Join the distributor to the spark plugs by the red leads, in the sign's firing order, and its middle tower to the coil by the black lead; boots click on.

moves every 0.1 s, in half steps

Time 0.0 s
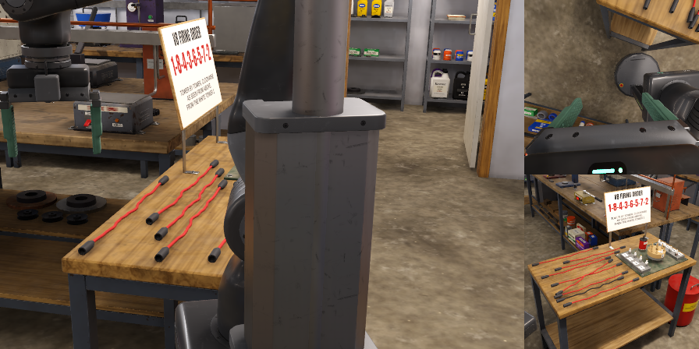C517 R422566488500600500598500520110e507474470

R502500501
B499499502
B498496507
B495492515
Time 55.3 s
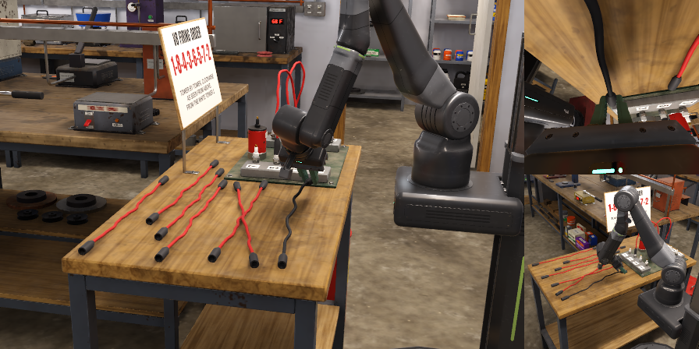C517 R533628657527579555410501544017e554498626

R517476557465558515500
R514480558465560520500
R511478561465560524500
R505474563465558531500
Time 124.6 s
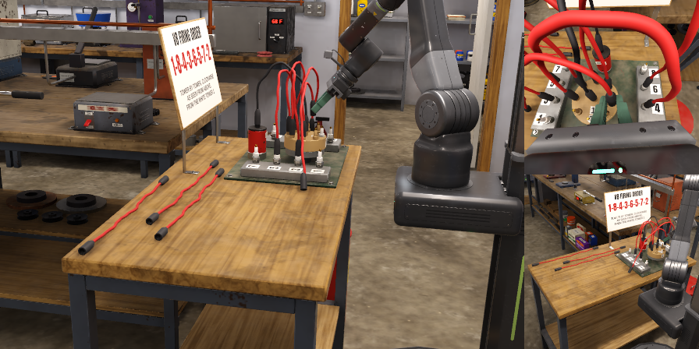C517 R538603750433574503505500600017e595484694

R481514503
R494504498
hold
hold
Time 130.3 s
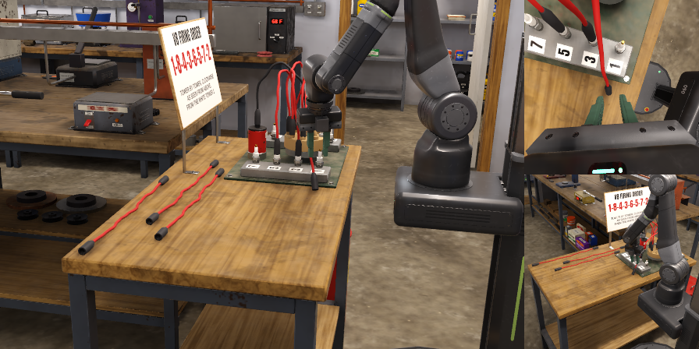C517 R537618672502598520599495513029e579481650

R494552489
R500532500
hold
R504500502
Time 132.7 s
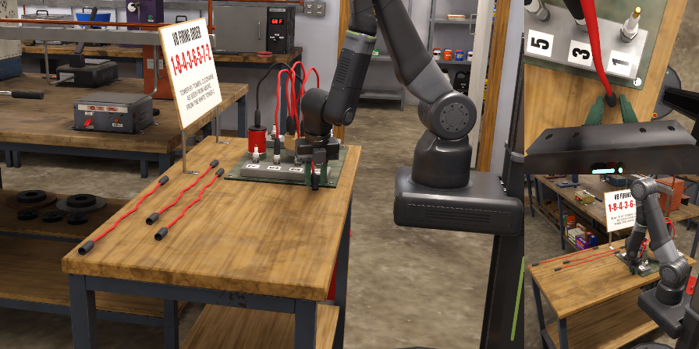C517 R537637674501598522599496512029e556492650

hold
hold
hold
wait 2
R498472504502500501500
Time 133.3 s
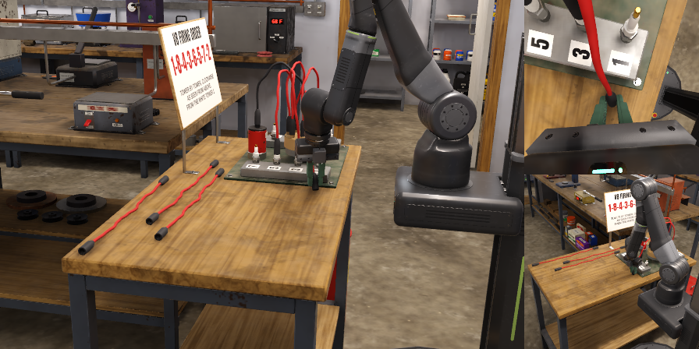C517 R537637674501598522599496511017e556492650

R492442508504500502500
R482416512507500503500
R471398522512500503500
R465390531514502502500
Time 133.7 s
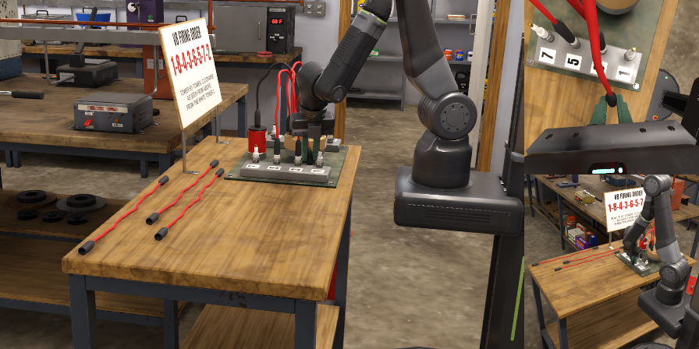C517 R532617677499596528599498511017e574483650

R462388538517502501500
R464388543519504502500
R467386547521506502500
R470386550523510501500
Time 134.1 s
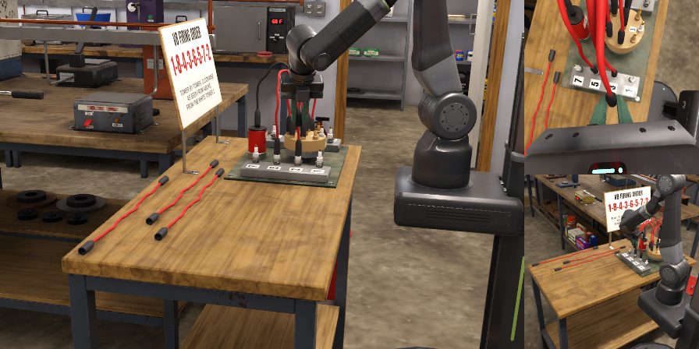C517 R525596685498592539600498508017e590477652

R471390553524512500500
R469404552525516498500
R463422549528518497500
R455460544528516497500
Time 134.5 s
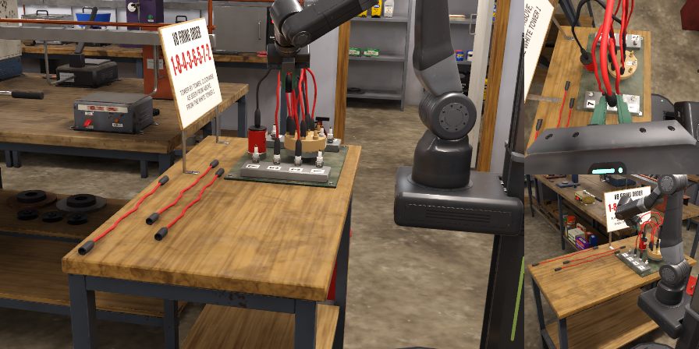C517 R518575696505584554600497497017e591477653

R447498538524514500500
R440542533523512501500
R440574528521510502500
R444596524516506503500
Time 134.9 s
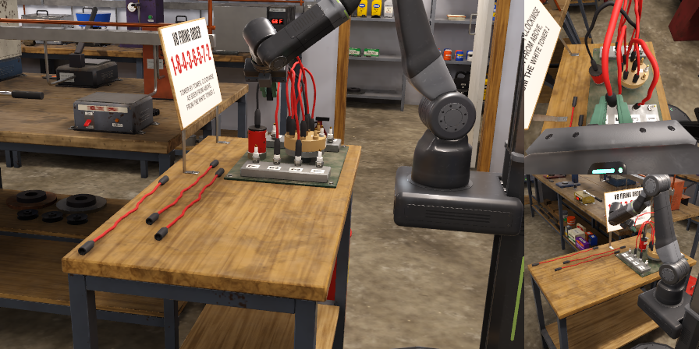C517 R504584704511573568599498485017e571484653

R453608519511502505500
R464612517508500506500
R478606516
R490586518502498501500
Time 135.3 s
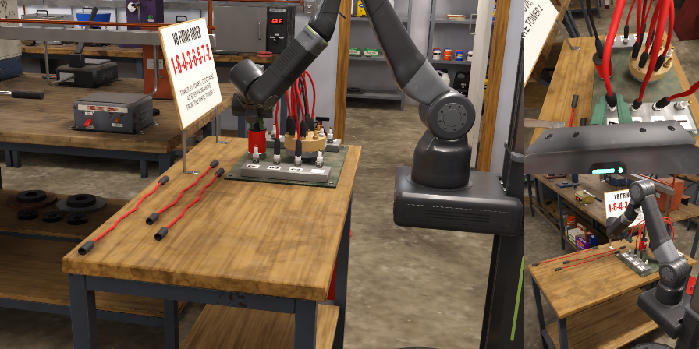C517 R497605707510569571599501484017e550496655

R499560517502498501500
R502530510
hold
hold
R502500501
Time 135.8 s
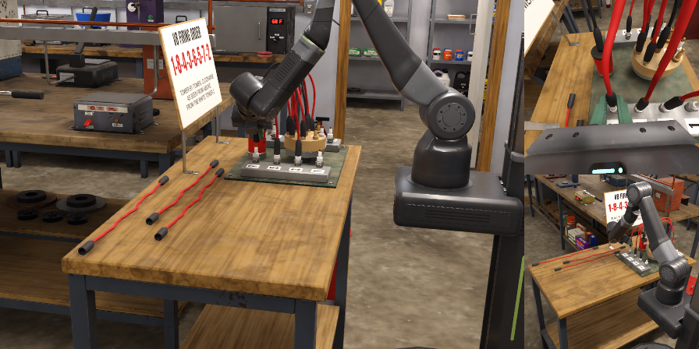C517 R496613709510569572599502485017e545501656

hold
hold
hold
R501512498
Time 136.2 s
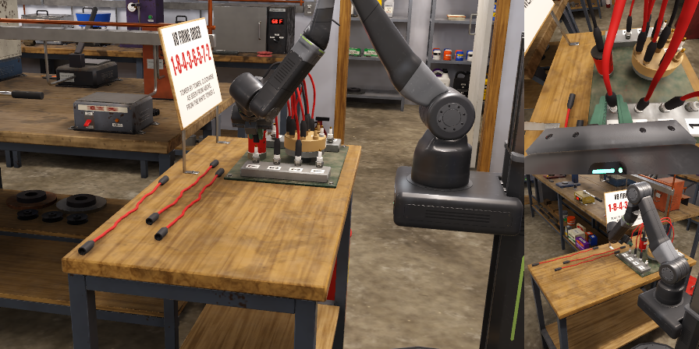C517 R496614709510569572599502485017e544501657

R501524498502500501500
R501530498
R501530498
R503530499
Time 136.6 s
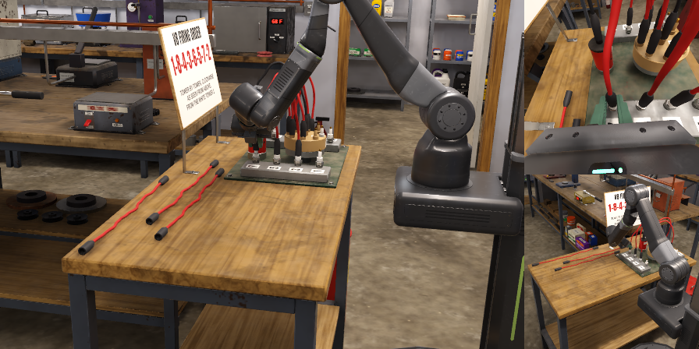C517 R496620709510568573599502485017e540505656

R502530501
R502524501
hold
hold
R502504501
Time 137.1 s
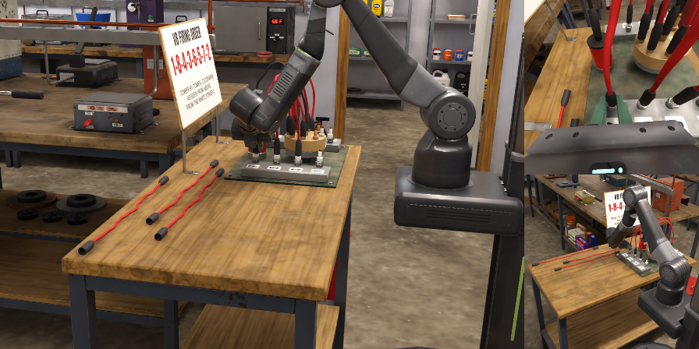C517 R496622709510567573599502485017e538507656

R502496501
R502494501
hold
hold
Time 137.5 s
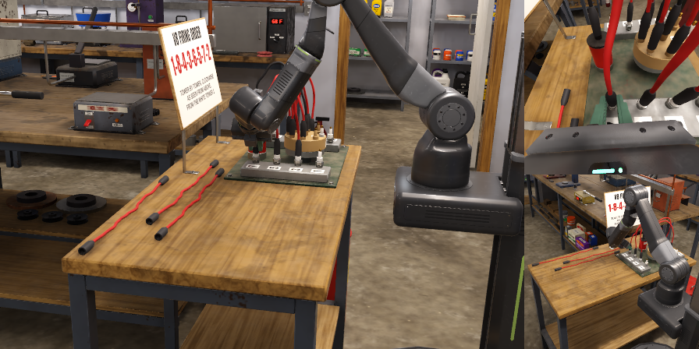C517 R496622709510569572599502485017e539506657

R502494501500500500511
hold
hold
hold
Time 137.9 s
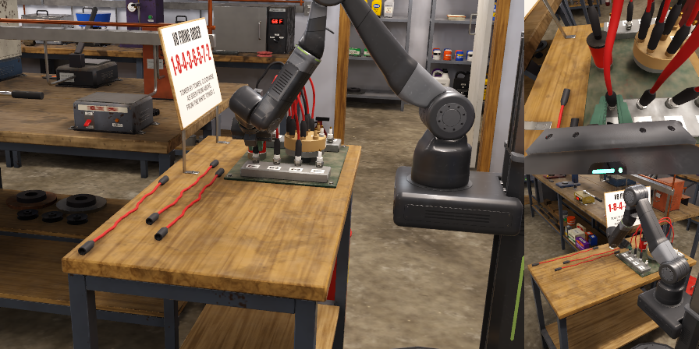C517 R496622709510569572599501485017e539506657

hold
hold
hold
hold
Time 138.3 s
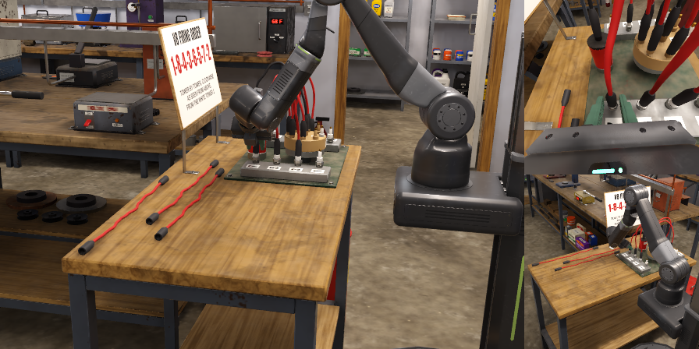C517 R496622709510569572599502485028e539505657

hold
R498484480499498497500
R494472463498494495500
R491478455491486490500
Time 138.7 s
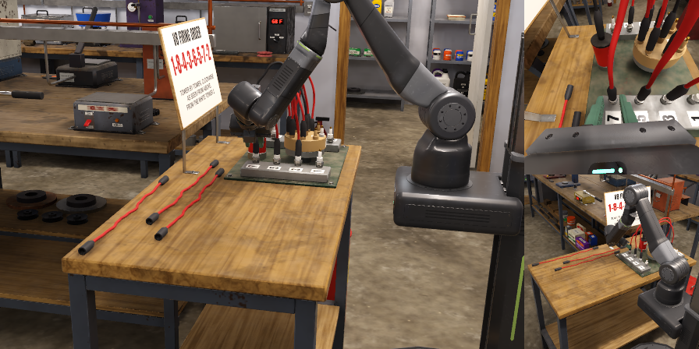C517 R495618704509570571599498489028e541504654

R490496458483476479500
R485512459476462470500
R480522461471452466500
R479524467471446466500
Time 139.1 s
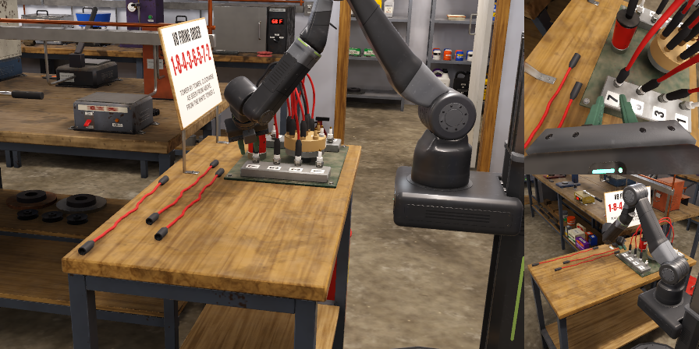C517 R491621695506580560595477521028e543502651

R480524472474442465500
R477520477478438464500
R477516483480436465500
R477510492485438465500
